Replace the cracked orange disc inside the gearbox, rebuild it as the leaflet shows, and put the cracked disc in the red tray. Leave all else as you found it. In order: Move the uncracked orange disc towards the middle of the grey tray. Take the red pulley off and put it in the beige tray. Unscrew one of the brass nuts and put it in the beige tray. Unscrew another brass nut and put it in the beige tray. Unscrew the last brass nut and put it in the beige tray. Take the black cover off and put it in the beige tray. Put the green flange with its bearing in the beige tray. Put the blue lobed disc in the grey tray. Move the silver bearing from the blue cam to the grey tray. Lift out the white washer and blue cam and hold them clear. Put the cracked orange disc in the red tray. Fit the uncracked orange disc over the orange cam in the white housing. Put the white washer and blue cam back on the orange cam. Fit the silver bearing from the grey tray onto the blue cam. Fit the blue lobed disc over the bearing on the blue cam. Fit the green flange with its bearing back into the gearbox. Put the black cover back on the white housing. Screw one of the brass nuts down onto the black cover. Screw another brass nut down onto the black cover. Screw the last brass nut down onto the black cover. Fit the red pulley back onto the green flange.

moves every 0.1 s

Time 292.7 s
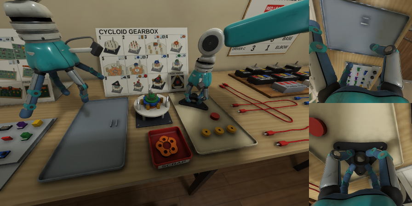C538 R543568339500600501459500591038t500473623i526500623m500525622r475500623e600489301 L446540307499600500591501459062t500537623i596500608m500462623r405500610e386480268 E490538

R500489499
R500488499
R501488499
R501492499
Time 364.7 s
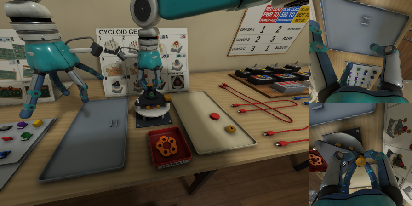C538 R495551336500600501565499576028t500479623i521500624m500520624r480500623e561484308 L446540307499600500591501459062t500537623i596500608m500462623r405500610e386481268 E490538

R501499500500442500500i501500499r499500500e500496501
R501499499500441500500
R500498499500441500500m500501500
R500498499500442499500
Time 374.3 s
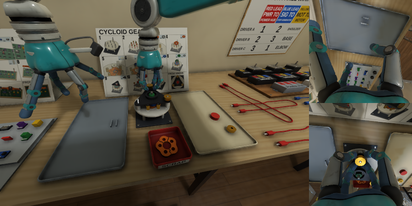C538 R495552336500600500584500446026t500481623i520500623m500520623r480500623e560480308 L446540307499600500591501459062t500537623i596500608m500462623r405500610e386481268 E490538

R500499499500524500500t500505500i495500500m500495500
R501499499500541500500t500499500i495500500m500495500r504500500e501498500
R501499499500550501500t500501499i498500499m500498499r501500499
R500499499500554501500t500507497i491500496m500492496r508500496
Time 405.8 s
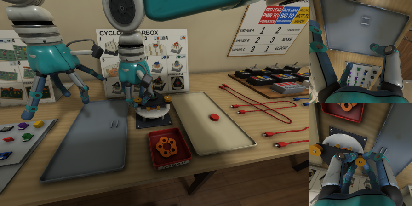C538 R486552314500600501406500535019t500483622i516500623m500516623r483500623e558483307 L446542307499600500591501459062t500537623i596500608m500462623r405500610e386481268 E490538

R502498499500559501500
R502498499500559500500
R501498499500559500500
R501498499500558500500e501505499
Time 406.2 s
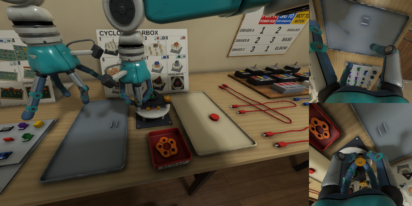C538 R486552314500600501468499595019t500483622i516500623m500516623r484500623e558487306 L446542307499600500591501459062t500537623i596500608m500462623r405500610e386481268 E490538

R501498498500558501500
R501498498500559501500
R501498498500559501500
R501498498500558500500e500506498
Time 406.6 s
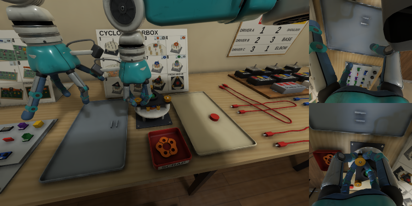C538 R487552314500600501562500579019t500483622i516500623m500516623r484500623e559490306 L446542307499600500591501459062t500537623i596500608m500462623r405500610e386481268 E490538

R500498498499559500500
R500498499500555501500
R500498499500534501500
R500498499500512500500i482499491m499482490r520499489
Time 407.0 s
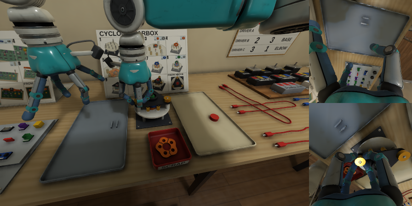C538 R487553314500600500596500528019t500483622i516500623m500516623r484500623e559494305 L446542307499600500591501459062t500537623i596500608m500462623r405500610e386481268 E490538

Ri482499491m499482490r520499489
Ri482499490m499482490r520499489
Rt500510495i486499493m499486493r515499492
R500498499500498500500t500503499i495500498m500495498r505500498
R500498499500493500500t500499500i501500500m500501500r499500500
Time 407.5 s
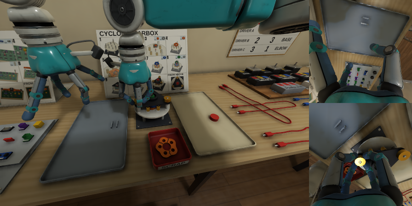C538 R487553314500600500596500527020t500483623i517500623m500516623r483500623e559494305 L446542307499600500591501459062t500537623i596500608m500462623r405500610e386481268 E490538

R500498499500475500500t500498500i502500500m500502500r498500500
R500498499500456500500t500498500i502500500m500502500r498500500e500490503
R500498499501446500500
R500499499501442500500
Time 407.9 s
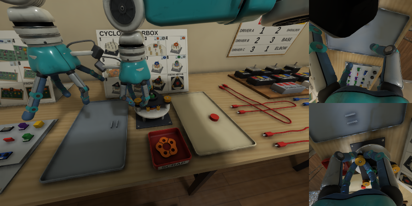C538 R486552314500600500574500567025t500480623i519500623m500518623r481500623e559490306 L446542307499600500591501459062t500537623i596500608m500462623r405500610e386481268 E490538

R501499499500441499500i501500500m500501500r499500500
R501499499500442499500m500502500
R500498499500442499500i501500500r499500500e499491502
R500498499500442500500
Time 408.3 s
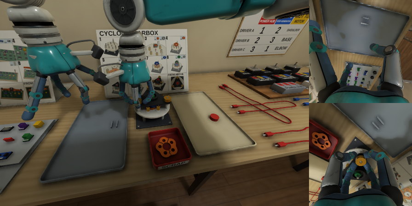C538 R486552314500600501484499599027t500480623i520500623m500520623r480500623e558487306 L446542307499600500591501459062t500537623i596500608m500462623r405500610e386481268 E490538

R500499499500442500500
R501499499500442499500i501500500r499500500e498492501
R500498499500441499500t500499500
R500498500500441500500m500501500
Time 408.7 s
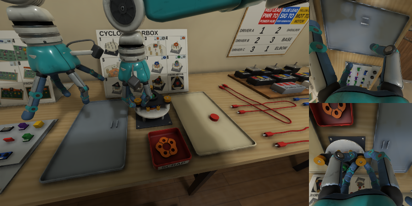C538 R486552314500600501413500550027t500480623i521500623m500520623r479500623e558484307 L446542307499600500591501459062t500537623i596500608m500462623r405500610e386481268 E490538

R501499499500442500500
R501499499500442500500
R500498499500441500500e498493501
R499498499501441500500
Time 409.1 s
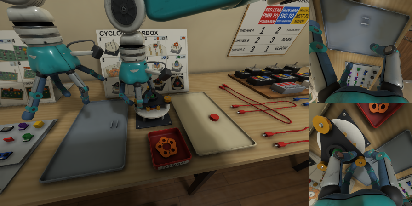C538 R487552314500600500406500465029t500479623i521500623m500521623r479500623e558482307 L446542307499600500591501459062t500537623i596500608m500462623r405500610e386481268 E490538

R500499499501441499500
R500499499500442499500
R500498499500442500500e499494501
R500498499500442500500
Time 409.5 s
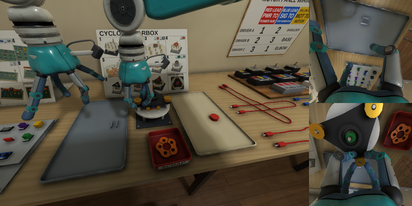C538 R486552314500600500468500405029t500479623i521500623m500521623r479500623e557480308 L446542307499600500591501459062t500537623i596500608m500462623r405500610e386481268 E490538

R501499499500442500500
R500499499500441500500
R500499499501441500500e499496500
R500498499501442500500
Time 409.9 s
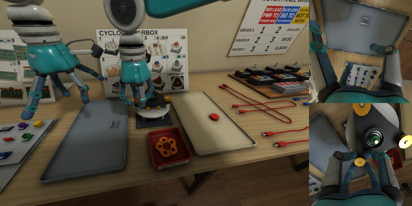C538 R486552314500600500553501415029t500479623i521500623m500521623r479500623e557479308 L446541307499600500591501459062t500537623i596500608m500462623r405500610e386481268 E490538

R500498499500442499500
R501499499500445499500
R501499500500465500500
hold
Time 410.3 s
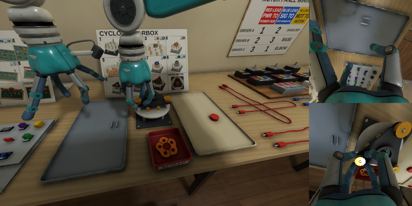C538 R487552314500600500596500472029t500479623i521500623m500521623r479500623e557479308 L446542307499600500591501459062t500537623i596500608m500462623r405500610e386481268 E490538

R500498499
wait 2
R500499499
Rt500505500i495500500m500495500r505500500
R500499499500502500500
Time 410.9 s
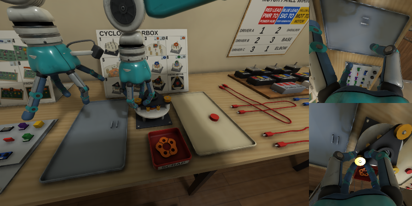C538 R487552314500600500596500473027t500480623i520500623m500521623r480500623e557479308 L446542307499600500591501459062t500537623i596500608m500462623r405500610e386481268 E490538

R500499499500515500500t500505500i495500500m500495500r505500500e499497500
R501499499500536500500t500499500i499500500m500495500
R501499499500551500500t500502499i497500499m500498499r503500499
R501499499500556500500t500508496i490500495m500491495r510500495
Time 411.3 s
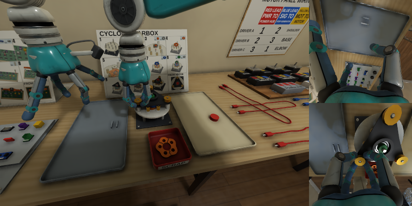C538 R487553314500600500574500433022t500481624i518500624m500516624r482500624e557479308 L446542307499600500591501459062t500537623i596500608m500462623r405500610e386481268 E490538

R500499500500558500500t500514494i483500491m500485492r517500491
R500498500500558500500t500512495i486500493m500488494r515500492e501501500
R501498499501559500500t500511495i486500493m500487493r516500492
R501498499501559500500
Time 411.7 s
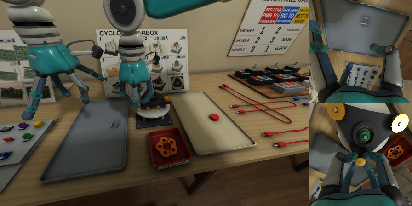C538 R486552314500600500495500400020t500483623i516500623m500516623r483500623e557480308 L446542307499600500591501459062t500537623i596500608m500462623r405500610e386481268 E490538

R501498500500559501500t500513494i484500492m500485492r518500491
R501498500500559501500t500514493i482500491m500483491r520500489
R501498500500559500500i481499490m500482490e499500500
R501498499500559500500r521499489
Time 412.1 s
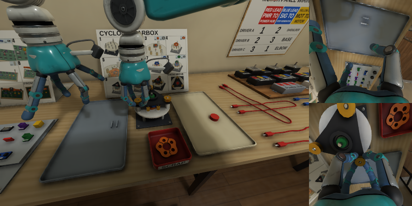C538 R486553314500600501427500432019t500483623i516500623m500516623r483500623e557481307 L446542307499600500591501459062t500537623i596500608m500462623r405500610e386481268 E490538

R501498499500558500500
R501498500500559500500
R501498499500559500500
R502498499500558501500
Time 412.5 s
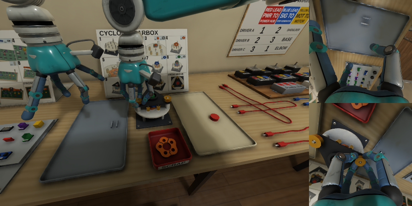C538 R486553314500600501401500513019t500483623i516500623m500516623r484500623e558484307 L446542307499600500591501459062t500537623i596500608m500462623r405500610e386481268 E490538

R502498499500559501500e502503500
R501498499500559500500
R501498499500558500500
R501498499500559501500
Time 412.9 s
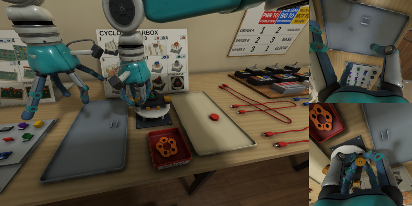C538 R486553314500600501457499590019t500483623i516500623m500516623r484500623e558486307 L446542307499600500591501459062t500537623i596500608m500462623r405500610e386481268 E490538

R501498499500559501500
R501498499500558501500
R501498499500559500500e500504499
R501498499500559500500
